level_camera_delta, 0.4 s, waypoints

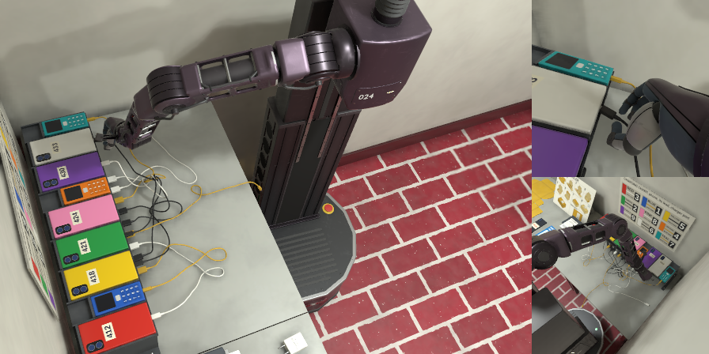R -277 1359 929, -41 91 -9, -20 0 98, 6, tips 15 26 91, 15 53 91, 5 37 62, -8 34 55, -18 32 50. Base. Camera 1450, 11 84 53, 99 -12 0

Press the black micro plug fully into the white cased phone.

R500500500500500500494t500505500i501492500m500500500r500500500l500500500 B500500500
